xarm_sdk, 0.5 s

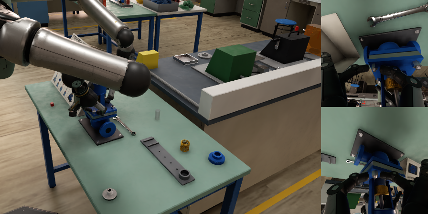R 397 -44 122, 42 26 -87, -55 83 -2, 22, tips 0 -21 129, 23 102 129, 0 19 131, -23 99 133. L 476 39 122, -39 11 -91, -26 -97 -1, 21, tips 0 20 129, 23 -100 131, 0 -18 131, -23 -102 130. Base. Camera -9 -1039 778, 51 70 -50, 83 -56 7
right.set_servo_cartesian([396.8, -44.2, 122.1, -179.0, 29.7, -146.0])
right.set_gripper_position(148)
right.move_thumb(0.0, -20.8, 129.0)
right.move_index(23.0, 102.1, 129.4)
right.move_middle(0.0, 18.9, 130.8)
right.move_ring(-23.0, 98.8, 132.5)
left.set_servo_cartesian([476.3, 39.2, 121.6, -179.3, 24.0, -14.5])
left.set_gripper_position(142)
left.move_thumb(0.0, 20.2, 128.6)
left.move_index(23.0, -100.3, 131.3)
left.move_middle(0.0, -18.5, 130.7)
left.move_ring(-23.0, -102.0, 129.8)
base.move(0.0, 0.0, 0.0)

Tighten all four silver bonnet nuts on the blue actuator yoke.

right.set_servo_cartesian([396.4, -43.4, 123.8, -179.5, 29.4, -124.1])
right.set_gripper_position(145)
right.move_thumb(0.0, -20.7, 129.1)
right.move_index(23.0, 102.0, 129.2)
right.move_middle(0.0, 19.3, 131.0)
right.move_ring(-23.0, 101.2, 131.0)
left.set_servo_cartesian([475.6, 25.8, 134.7, -179.3, 23.8, -6.0])
left.set_gripper_position(141)
left.move_thumb(0.0, 20.7, 128.9)
left.move_index(23.0, -103.6, 128.1)
left.move_middle(0.0, -19.1, 130.8)
left.move_ring(-23.0, -102.5, 129.5)
base.move(0.0, -0.1, 0.0)
